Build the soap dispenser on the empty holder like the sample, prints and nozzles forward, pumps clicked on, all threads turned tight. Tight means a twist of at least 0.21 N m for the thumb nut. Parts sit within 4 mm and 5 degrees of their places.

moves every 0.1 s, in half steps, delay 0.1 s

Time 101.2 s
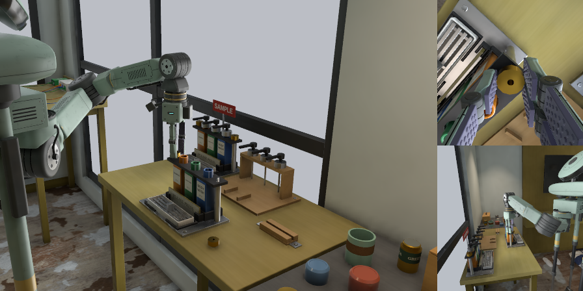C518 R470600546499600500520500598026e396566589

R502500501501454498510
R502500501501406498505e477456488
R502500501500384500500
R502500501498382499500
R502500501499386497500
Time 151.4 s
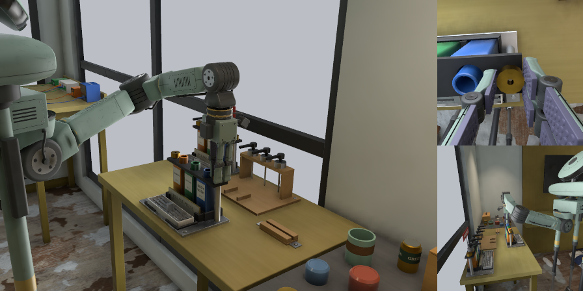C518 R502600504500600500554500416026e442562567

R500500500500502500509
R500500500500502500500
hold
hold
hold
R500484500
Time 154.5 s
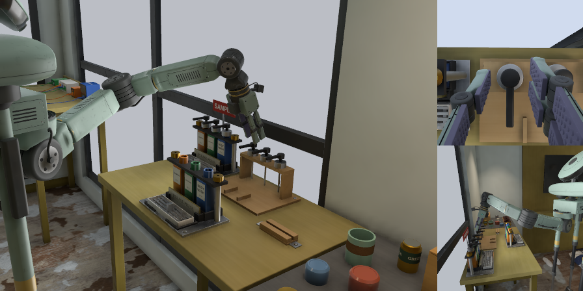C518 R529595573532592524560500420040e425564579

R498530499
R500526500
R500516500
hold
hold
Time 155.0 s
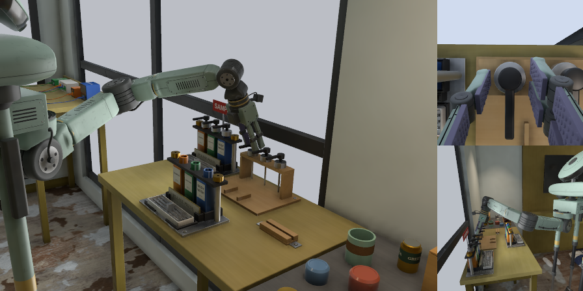C518 R528602573532592524560500420040e424567580

R500500500500500500472
hold
hold
hold
hold
hold
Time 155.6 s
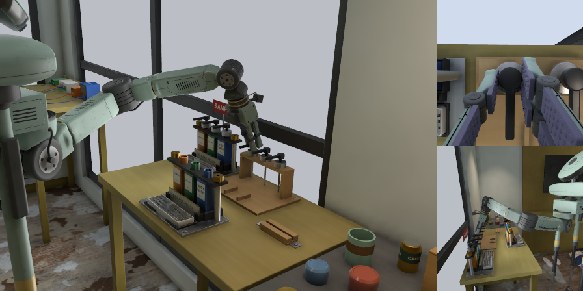C518 R528602573532592524560500420021e424567581

hold
hold
hold
hold
R500480500
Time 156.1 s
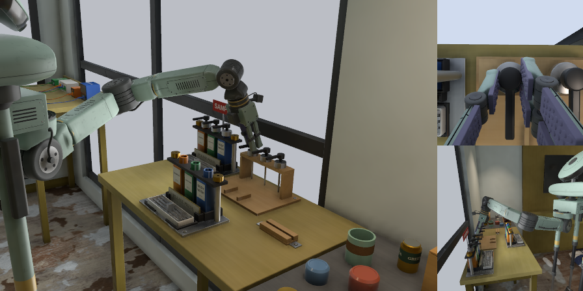C518 R528602573532592524560500420021e424567581

R500458500
R501434498
R501420498
R500414500
R496418499
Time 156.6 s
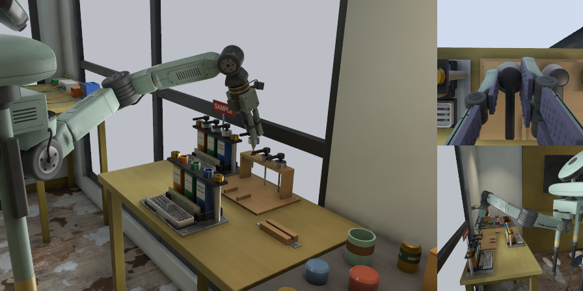C518 R528589572532592524560500420020e425561578

R486436491
R471452481e488480498
R446460466e469484510
R426468451
R411474441
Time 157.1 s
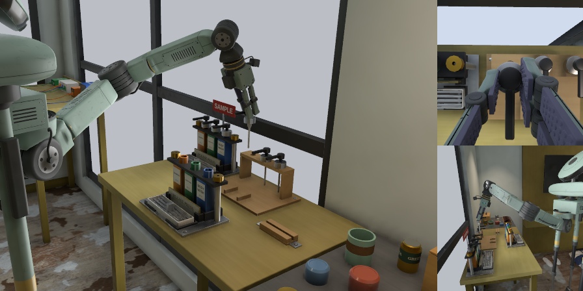C518 R522573568532592524560500420020e423554576

R406480437
R406482437
R404482436
R406484437e457490508
R406486437e462492506
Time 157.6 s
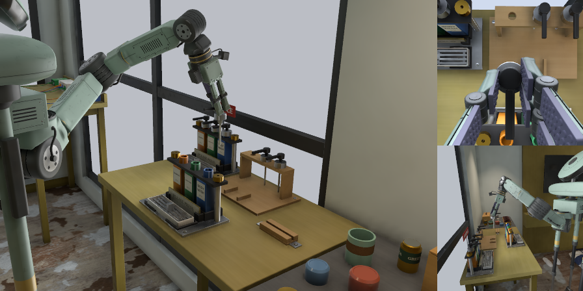C518 R496567550533591524560500420020e406548580

R413492441e464492504
R419500446e469492504
R439512462
R464520477
R485516488
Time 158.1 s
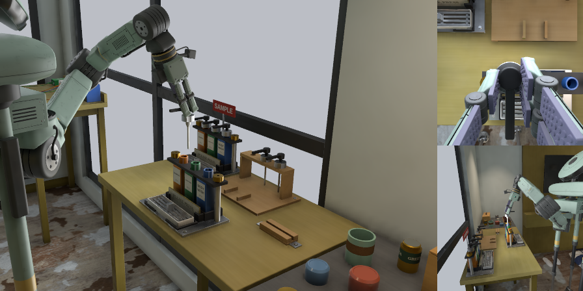C518 R477566538533591524560500420020e399547581

hold
hold
R500500500
R500502500
R499516502
R501536503
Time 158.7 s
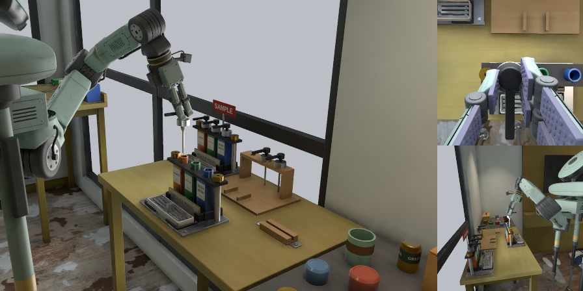C518 R476568536532592524560500420020e398548581

R501556503
R499568502
R500572500e498536516
R500568500
R500558500
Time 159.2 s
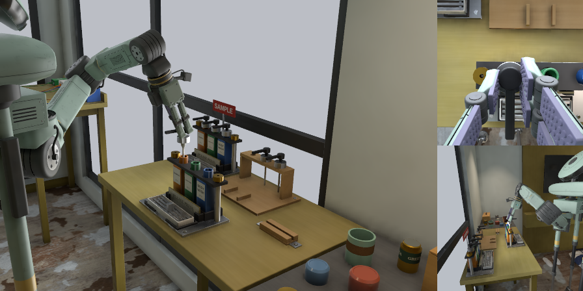C518 R476582537532592524560500420020e397554584

R500542500
R500530500
R500524500
R500522500
R500520500
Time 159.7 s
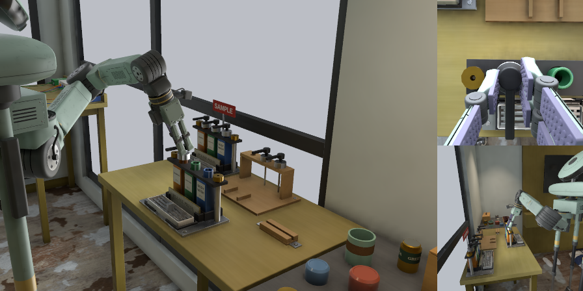C518 R476593537532592524560500420020e396559586

R502522501
R502528501
R501530503
hold
hold
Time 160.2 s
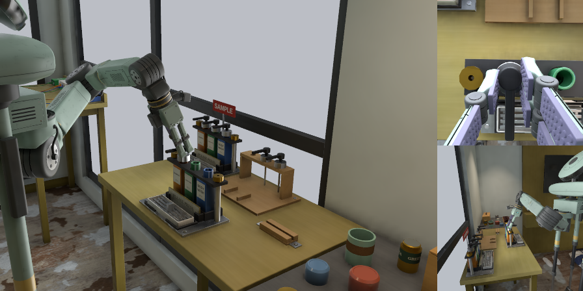C518 R476594537534591525560500420021e396559587

R502526501
R502524501
R502516501
R500508500
R500500500
R500496500
R500494500
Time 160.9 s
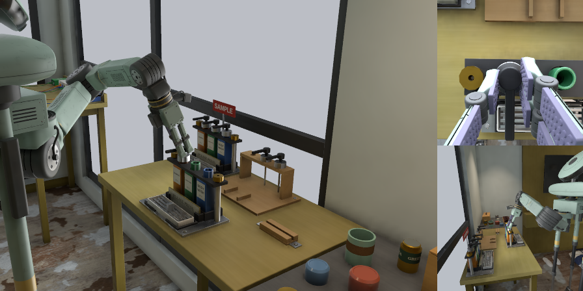C518 R476594537532591524560500420020e396559587

hold
hold
R500498500500500500510
R500500500
hold
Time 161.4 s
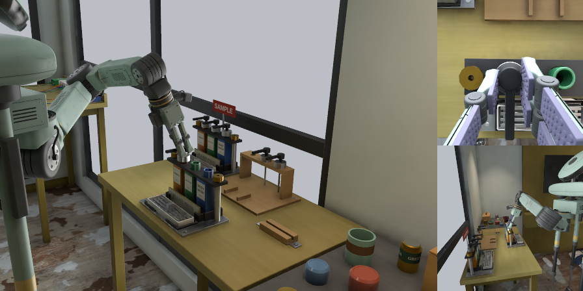C518 R476594537532592523560500420024e396559587

hold
R500502500
hold
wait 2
R500484500
R500466500e506490496
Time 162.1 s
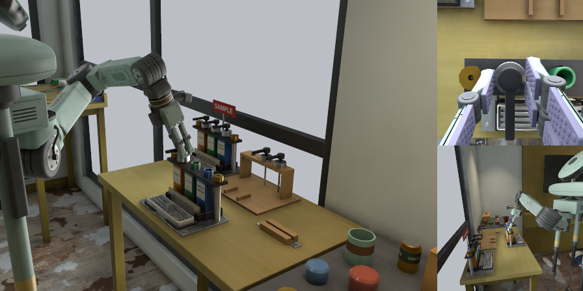C518 R476594537532592523560500420031e396559587

R504456501
R513456505500500500509
R536468513
R560478521
R583492529
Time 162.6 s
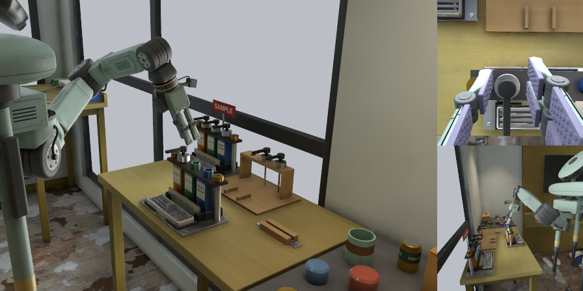C518 R481584539532592523560500420039e399555585

R596500534
R601506538e558510487
R605508539
R605508539
R604508537
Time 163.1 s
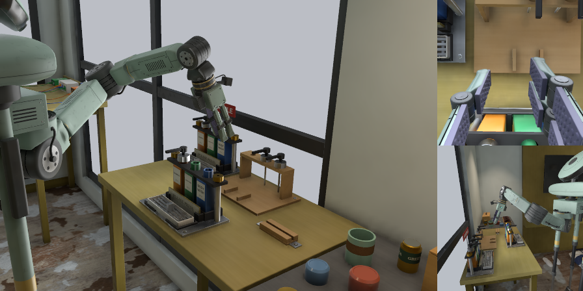C518 R506585548531592523560500420040e413556581

R602510536
R603514539
R594518535
R581522529
R557524520
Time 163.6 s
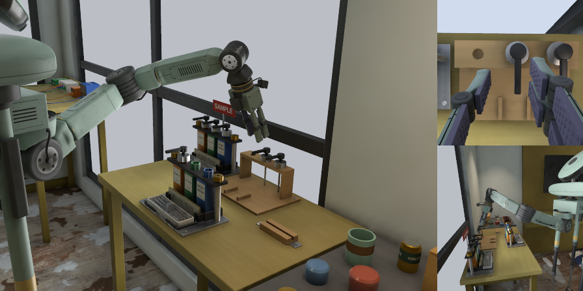C518 R531588558530592523560500420040e430558574

R536526513
R514518507
hold
R501500498
hold
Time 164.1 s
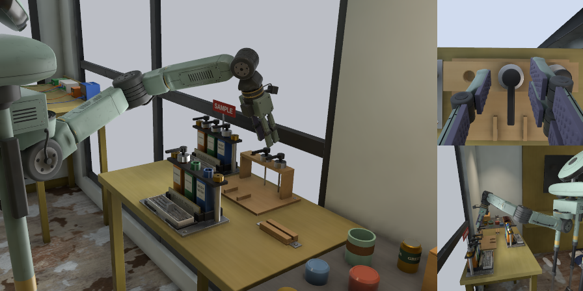C518 R538592560531592523560500420040e435561571

R500502500
R500512500
R501524498
R501532498500502500500
R500532500
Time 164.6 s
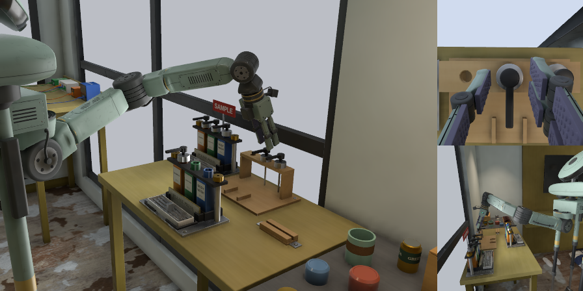C518 R538595560532592524560500420040e435562572

R500530500
R500526500
R500516500
R500506500
hold
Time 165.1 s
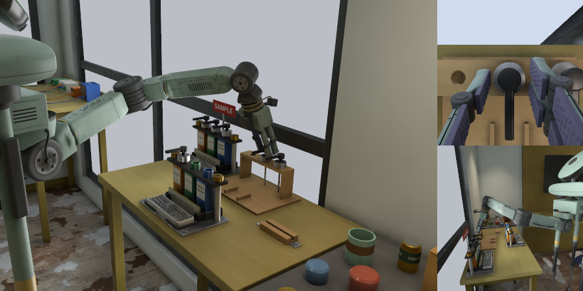C518 R538602560532592523559500419040e435565573

R500500500500500500472
hold
hold
hold
hold
hold
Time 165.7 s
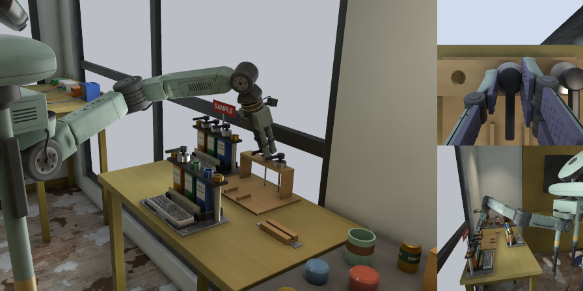C518 R538602560532592523559500419021e435565573

hold
hold
hold
hold
R500480500
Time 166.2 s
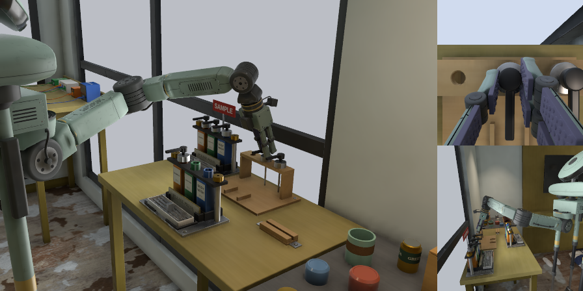C518 R538602560532592523559500419020e435565573

R500460500
R498434499
R500420500e507468481
R500414500e511466476
R499416497
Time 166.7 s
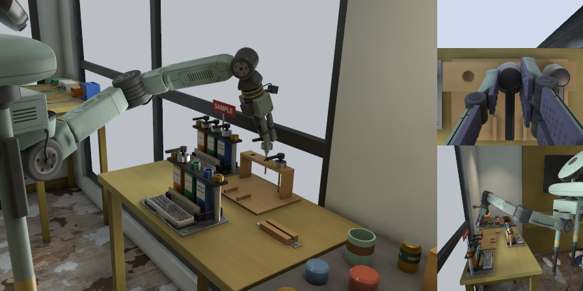C518 R538590560532592523559500419020e435560571

R486432491
R471448481
R447462464
R426468451
R413474441
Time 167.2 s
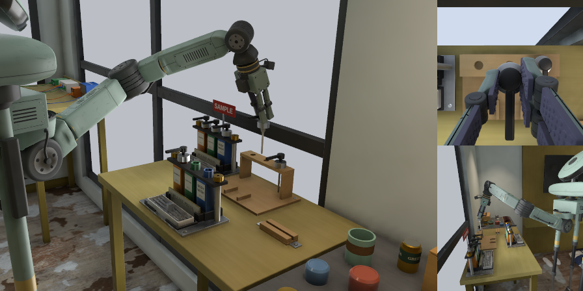C518 R532573556532592523559500419020e433551568

R405478439
R405482439e456484516
R406484437e461488514
R406484437e462486510
R406486437e464482504
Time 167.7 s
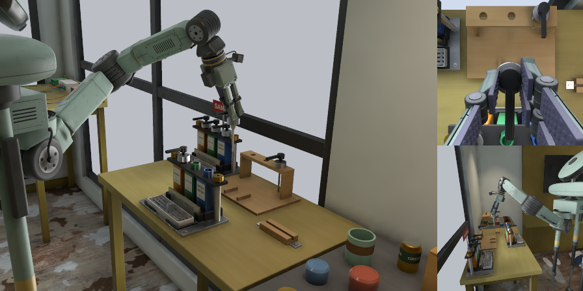C518 R508567540533591524559500419020e420546573

R409492440e469484504
R419500446e475488504
R441510462e483496505
R466518477
R484516490
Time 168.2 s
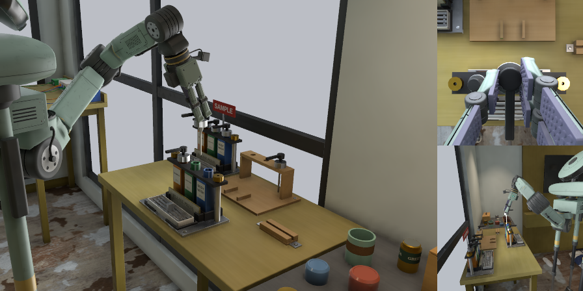C518 R487566526533591524559500419020e412543574

R495506496
hold
hold
R502518501500498500500
R502538501
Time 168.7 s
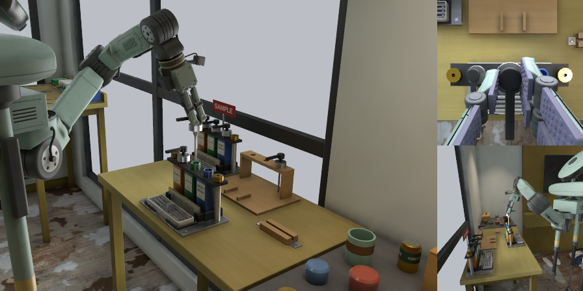C518 R485568524532592523559500419020e412544575

R501556503
R500566500
R500572500e502532518
R500570500e505532517
R500556500e502526513
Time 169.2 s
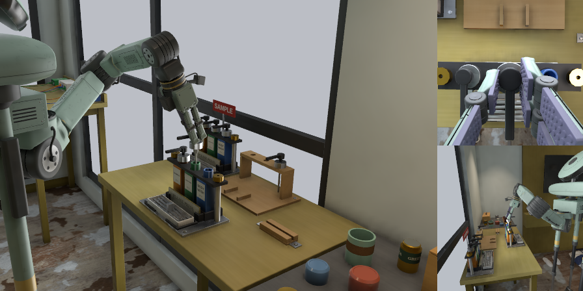C518 R485582524532592524560500420020e411549578

R498540499e499516508
R500530500e500514506
R500524500
R500522500
R500520500
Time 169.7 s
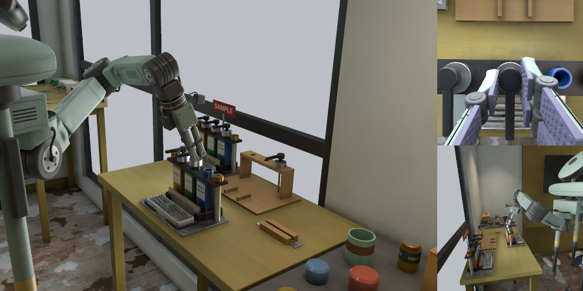C518 R485593524532592524560500420020e412554580

R500520500500500500500
R501526503
R501526503
hold
hold
